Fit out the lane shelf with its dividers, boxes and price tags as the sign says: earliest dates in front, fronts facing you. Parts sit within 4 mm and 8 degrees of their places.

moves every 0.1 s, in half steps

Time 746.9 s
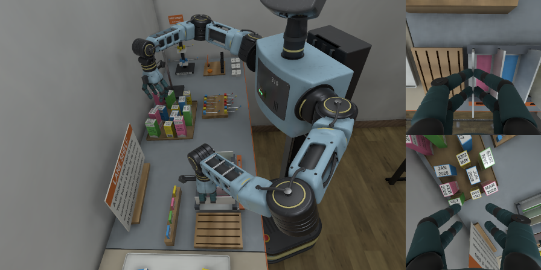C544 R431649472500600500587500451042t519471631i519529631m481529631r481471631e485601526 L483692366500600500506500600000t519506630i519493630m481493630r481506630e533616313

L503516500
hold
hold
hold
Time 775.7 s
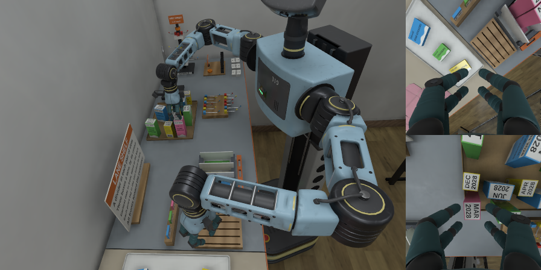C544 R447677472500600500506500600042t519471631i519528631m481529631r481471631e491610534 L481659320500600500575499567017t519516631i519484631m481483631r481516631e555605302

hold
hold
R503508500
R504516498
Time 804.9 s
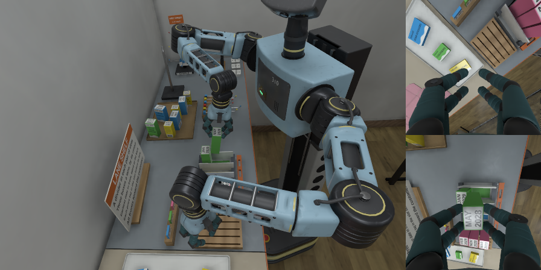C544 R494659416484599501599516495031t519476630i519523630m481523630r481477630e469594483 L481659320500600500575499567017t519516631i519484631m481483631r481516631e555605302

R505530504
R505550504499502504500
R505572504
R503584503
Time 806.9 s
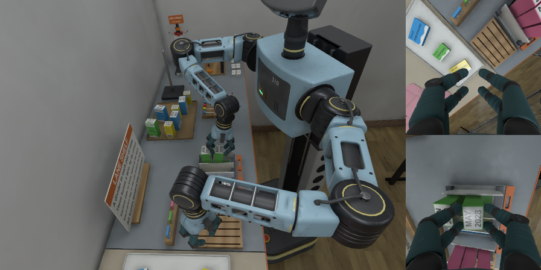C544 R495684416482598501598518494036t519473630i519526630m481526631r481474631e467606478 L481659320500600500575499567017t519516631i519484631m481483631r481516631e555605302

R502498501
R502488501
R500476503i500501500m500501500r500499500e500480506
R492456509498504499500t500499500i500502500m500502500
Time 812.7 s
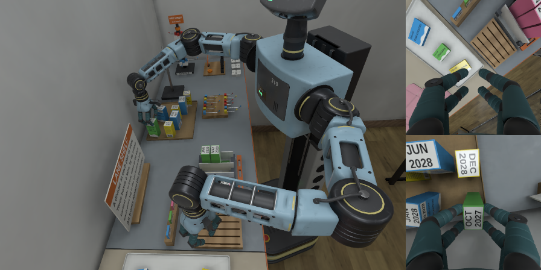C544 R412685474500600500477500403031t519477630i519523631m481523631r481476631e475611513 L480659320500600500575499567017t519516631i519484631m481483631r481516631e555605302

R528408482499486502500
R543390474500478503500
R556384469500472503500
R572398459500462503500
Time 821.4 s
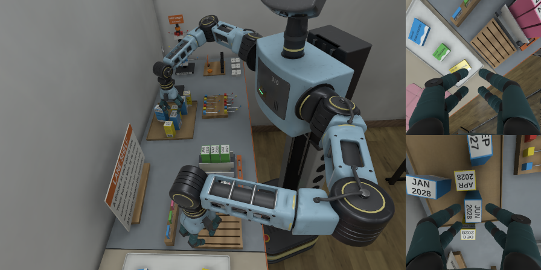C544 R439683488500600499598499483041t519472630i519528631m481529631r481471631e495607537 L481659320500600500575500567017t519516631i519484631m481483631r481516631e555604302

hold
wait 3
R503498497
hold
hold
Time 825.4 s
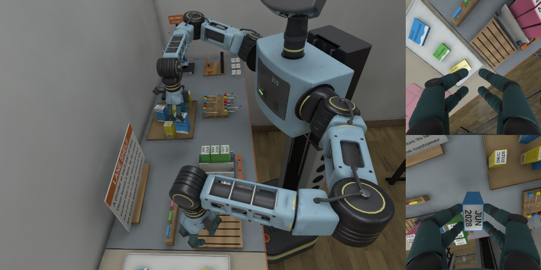C544 R457656443500600501526499596031t519476630i519523630m481524630r481476630e477594513 L481659320500600500575500567017t519516631i519484631m481483631r481516631e555604302

R553486374497378500500
R553486374497380500500e466486386
R553486374497380500500
R554486372498378499500
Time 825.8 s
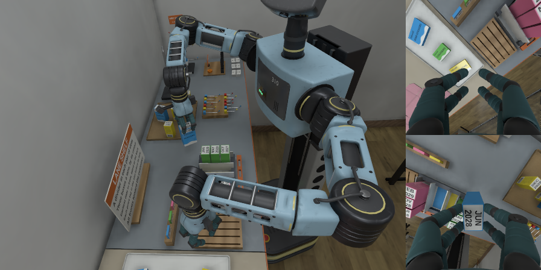C544 R465653422500600501461499592031t519476630i519523630m481524630r481476630e471591496 L481659320500600500575499567017t519516631i519484631m481483631r481516631e555604302

R554486372498378499500
R553486374498380499500
R552490378497384497500
R544504396497400497500
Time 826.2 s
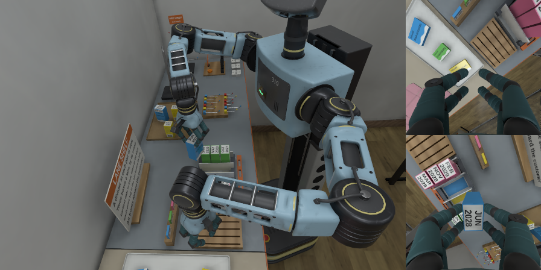C544 R474651400500600501409499542031t519476630i519523630m481524630r481476630e470592476 L481659320500600500575499567017t519516631i519484631m481483631r481516631e555604302

R536518418497420500500
R523528449497448500500
R512530474497472500500
R505524491497488500500
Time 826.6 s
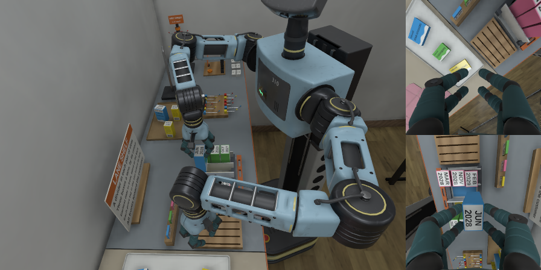C544 R478655389500600501400500507031t519476630i519523630m481524630r481476630e471595465 L481659320500600500575499567017t519516631i519484631m481483631r481516631e555604302

hold
hold
hold
hold
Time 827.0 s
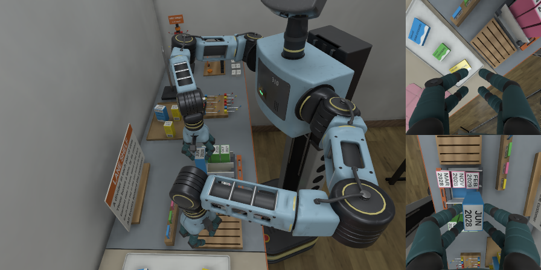C544 R478656388500600500400500505031t519476630i519523630m481524630r481476630e470596465 L481659320500600500575499567017t519516631i519484631m481483631r481516631e555604302

hold
hold
R502498504
R500498506
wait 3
R503504503
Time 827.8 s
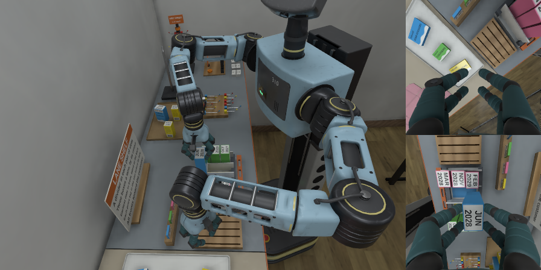C544 R478656389500600500400500506031t519476630i519523630m481524630r481476630e470596465 L481659320500600500575499567017t519516631i519484631m481483631r481516631e555604302

R503510503
R503528503503500500500e501506493
R503546503
R502566504
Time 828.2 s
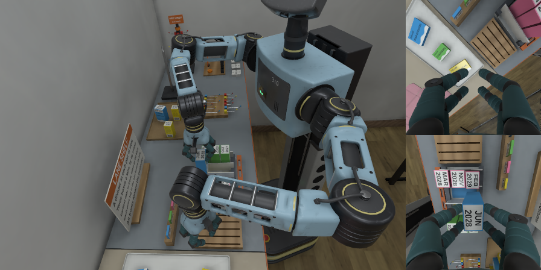C544 R479660389500600501400500506031t519476630i519523630m481524630r481476630e470597464 L481659320500600500575499567017t519516631i519484631m481483631r481516631e555604302

R500580503
R502586504
R503588503
R503584503
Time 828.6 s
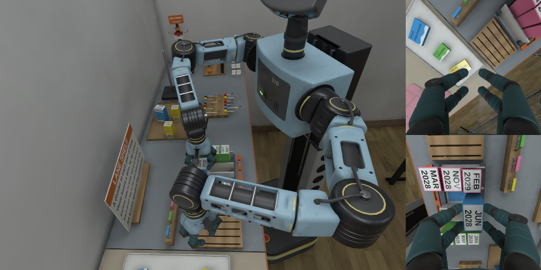C544 R478671389500600502400500506031t519476630i519523630m481524630r481476630e470603463 L481659320500600500575499567017t519516631i519484631m481483631r481516631e555604302

R502578504
R500564503
R502548504
R502532501
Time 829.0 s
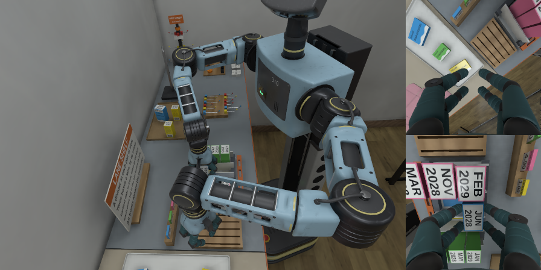C544 R478684389500600502400500506031t519476630i519523630m481524630r481476630e470608461 L481659320500600500575499567017t519516631i519484631m481483631r481516631e555604302

R503520503
R502510501
hold
hold
Rt500505499i500492498m500492498r500508498
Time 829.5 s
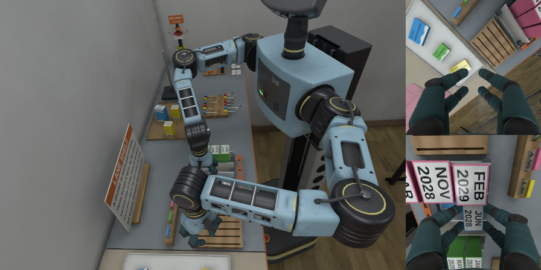C544 R478687389500600501400500506032t519476630i519524630m481524630r481476630e470610461 L481659320500600500575499567017t519516631i519484631m481483631r481516631e555604302

Rt500502499i500497499m500497499r500503499
Rt500499500i500501500m500501500r500499500
Rt500497500i500503500m500503500r500497500
Rt500497500m500503500r500497500
Ri500502500
Ri500502500m500502500
R502490504i500502500r500498500
R502480504500502500500t500499501
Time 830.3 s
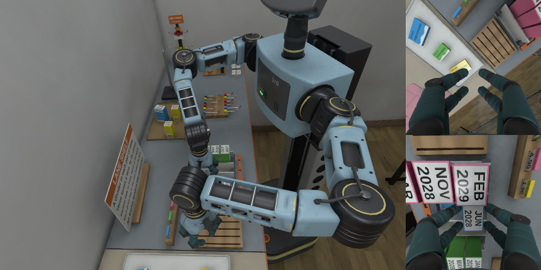C544 R478687389500600501400500506039t519473630i519527631m481528630r481473631e470609461 L481659320500600500575499567017t519516631i519484631m481483631r481516631e555604302

R497458510500504500500m500501501
R490444521500510500500t500499501i500501501
R478444547500520500500
R466456574500534500500
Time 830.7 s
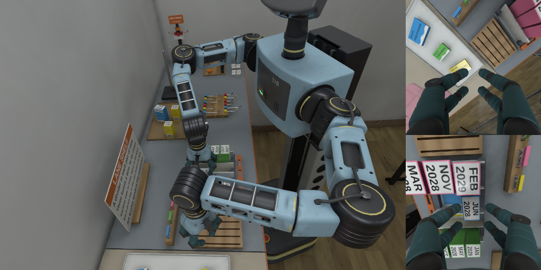C544 R477680391500600501401500510041t519471631i519529631m481529631r481471631e469606465 L481659320500600501575499567017t519516631i519484631m481483631r481516631e555604302

R451476600500546500500
R441492618500554500500e492486614
R435502628500558500500e499488621
R434506633500560500500
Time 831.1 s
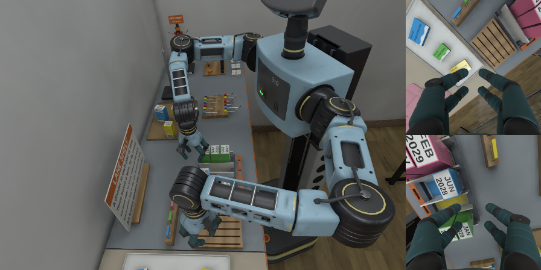C544 R468677408500600500407500536042t519471631i519529631m481529631r481471631e467603482 L481659320500600501575499567017t519516631i519484631m481483631r481516631e555604302

R434508633502562501500
R435508634502562501500
R435508634502562501500
R432508634502562501500
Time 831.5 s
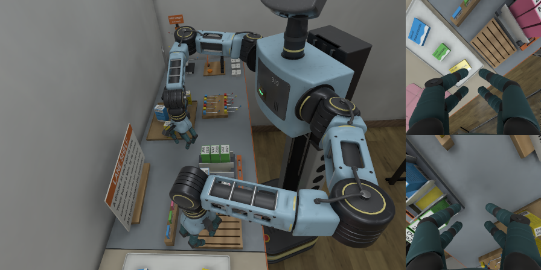C544 R458678429500600500424500565042t519471631i519529631m481529631r481471631e470603502 L481659320500600501575499567017t519516631i519484631m481483631r481516631e555604302

R432508634502562501500
R432508634500562500500e544504587
R434508633500562500500
R434508633500562500500
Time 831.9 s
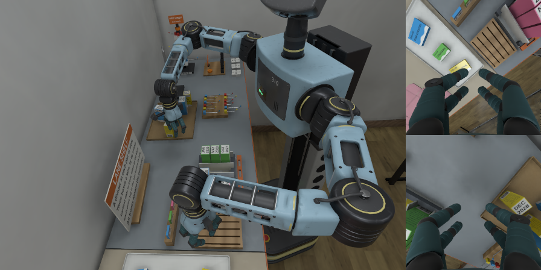C544 R446680450500600500450501587042t519471631i519529631m481529631r481471631e477604517 L481659320500600500575499567017t519516631i519484631m481483631r481516631e555604302

R434508633503562500500
R434508633503562500500
R434508633502562501500
R434508633502562501500
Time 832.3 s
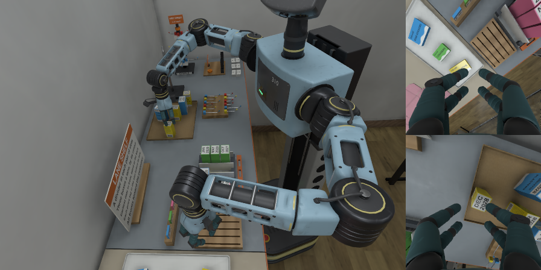C544 R436681470501600500482501598042t519471631i519529631m481529631r481471631e484606527 L481659320500600500575499567017t519516631i519484631m481483631r481516631e555604302

R434506633502562501500
R435506631502560501500
R438506628502558501500e509500508
R441506621502556501500e502498501
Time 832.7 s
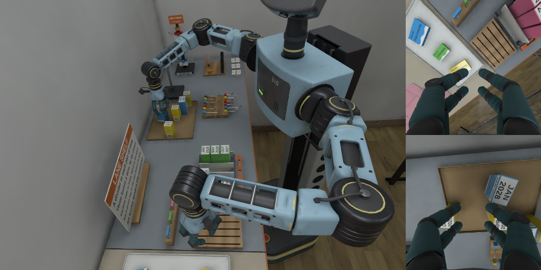C544 R426682488501600499512501599042t519471631i519529631m481529631r481471631e488608531 L481659320500600500575500567017t519516631i519484631m481483631r481516631e555604302

R451504597502546501500e495500496
R466502571502534501500
R479502540
R492500519
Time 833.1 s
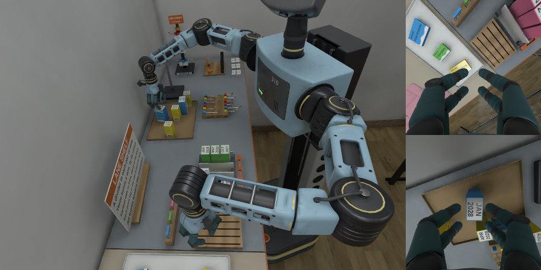C544 R418683504501600499537501593042t519471631i519529631m481529631r481471631e488608530 L481659320500600500575500567017t519516631i519484631m481483631r481516631e555604302

hold
hold
hold
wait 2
R503498497
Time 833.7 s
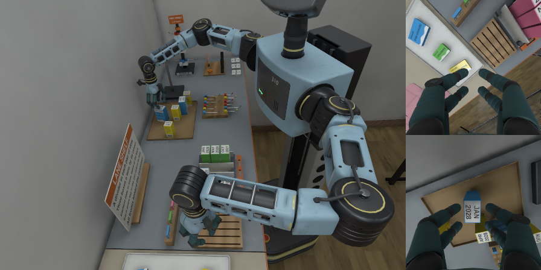C544 R418683505500600500538500593042t519471631i519529631m481529631r481471631e488608530 L481659320500600500575499567017t519516631i519484631m481483631r481516631e555604302

hold
R503498497
hold
hold
R504508498
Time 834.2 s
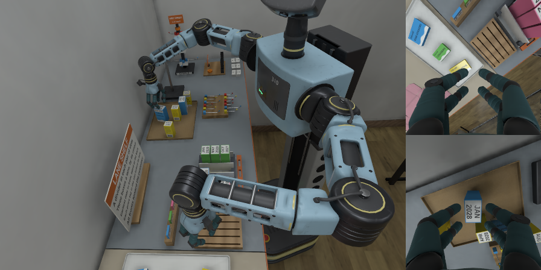C544 R418683505500600500538500593042t519471631i519529631m481529631r481471631e488608530 L481659320500600500575499567017t519516631i519484631m481483631r481516631e555604302

R504516498
R504528498
R504532498t500505500i500495500m500495500r500504501
R504530498
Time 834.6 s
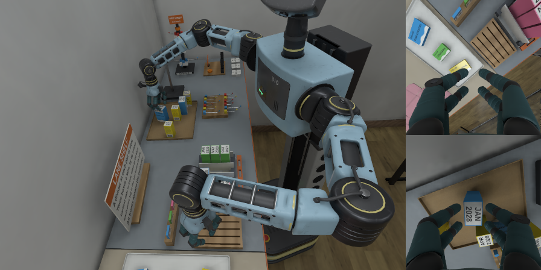C544 R418686505500600500538500593041t519471631i519529631m481529631r481471631e487609530 L481659320500600500575500567017t519516631i519484631m481483631r481516631e555604302

R504524498
R503514500t500503499i500495499m500495499r500504499
R503508500t500506498i500490497m500490497r500508497
Rt500509497i500486496m500487496r500512496
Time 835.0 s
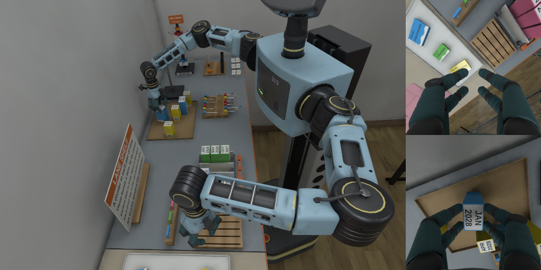C544 R418690504500600500538500593032t519476631i519524631m481524631r481476631e487610529 L481659320500600500575500567017t519516631i519484631m481483631r481516631e555604302

Rt500508498i500488496r500511497
Ri500487496r500511497
Rm500488496
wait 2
R504488495
R509470489502496501500
R520446470502488501500
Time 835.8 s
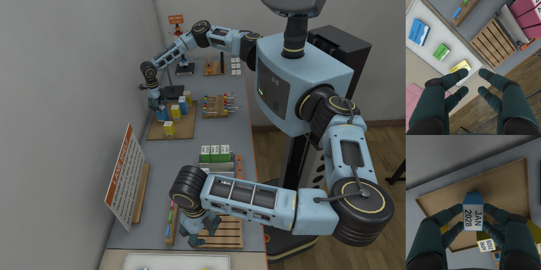C544 R418689504500600500537500593031t519477631i519523631m481523630r481476630e487610530 L481659320500600500575499567017t519516631i519484631m481483631r481516631e555604302

R534424451500476503500
R548412428500466503500
R559406413500458503500
R566412401502454504500
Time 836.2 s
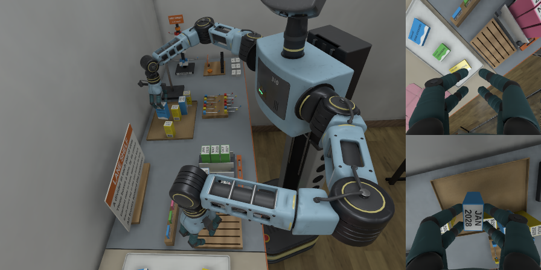C544 R425676494498600500522500597031t519477631i519523631m481523630r481476630e491607533 L481659320500600500575499567017t519516631i519484631m481483631r481516631e555604302

R570420394502450504500
R575436388502448504500e494476492
R577452382502444504500
R581468377503442503500
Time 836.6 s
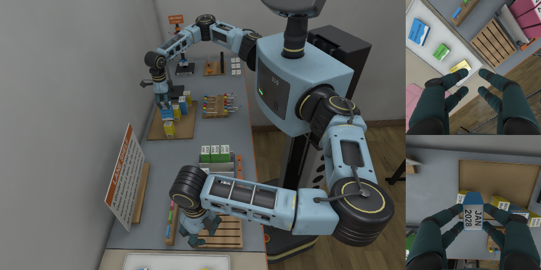C544 R434666479495600501499499600031t519477631i519523631m481523630r481476630e491604533 L481659320500600500575499567017t519516631i519484631m481483631r481516631e555604302

R584476374503440503500
R585482373503440503500
R586482371502440504500e453472441
R586484371503440503500e448468429
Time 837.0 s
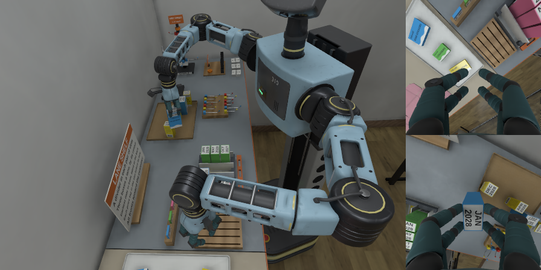C544 R448662457492600501463496593031t519477631i519523631m481523630r481476630e485601526 L481659320500600500575499567017t519516631i519484631m481483631r481516631e555604302

R586482371505440504500e445464413
R586484371505440504500e446466403
R586484371505440504500
R586486371505438504500
